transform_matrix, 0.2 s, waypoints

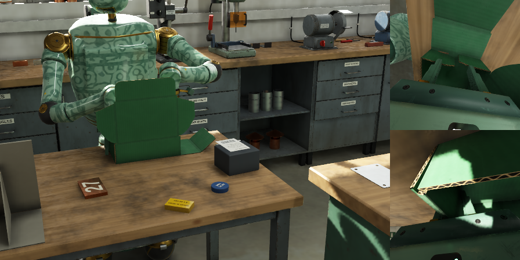R 539 -117 23, 39 -16 -91, 8 99 -14, 28. L 529 121 83, 1 1 -100, 100 -3 1, 60. Base. Camera 2154 -379 644, -89 32 -32, 35 94 -2
right matrix: -0.918 0.078 0.389 0.539 0.016 0.987 -0.160 -0.117 -0.397 -0.140 -0.907 0.023; gripper: 0.028
left matrix: 0.033 0.999 0.005 0.529 0.999 -0.033 0.010 0.121 0.010 0.005 -1.000 0.083; gripper: 0.060
base: 0.000 0.000 0.000

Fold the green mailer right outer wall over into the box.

right matrix: -0.899 0.117 0.422 0.542 0.037 0.981 -0.192 -0.118 -0.436 -0.157 -0.886 0.009; gripper: 0.027
left matrix: 0.143 0.989 0.029 0.530 0.990 -0.144 0.008 0.131 0.012 0.028 -1.000 0.101; gripper: 0.058
